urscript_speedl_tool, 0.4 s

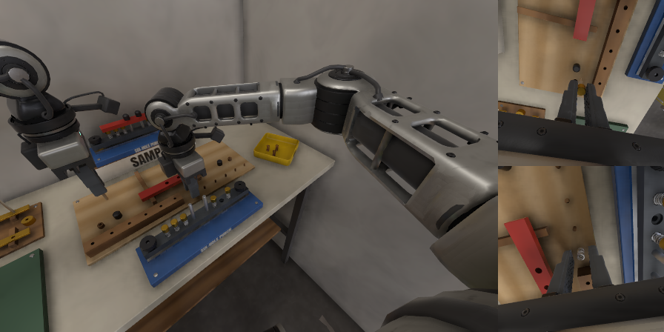R -142 363 322, 0 100 0, 65 0 -76, 22. L -291 277 253, 0 100 0, 65 0 -76, 11. Base. Camera 386, 0 67 75, 100 0 0

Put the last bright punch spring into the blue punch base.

speedl(in_tool([0.001, 0.000, 0.005, 0.00, 0.00, 0.00]), a=5) # right
rq_move(255) # right
speedl(in_tool([0.000, 0.000, 0.000, 0.00, 0.00, 0.00]), a=5) # left
rq_move(254) # left
set_base([0.000, 0.000, 0.000])
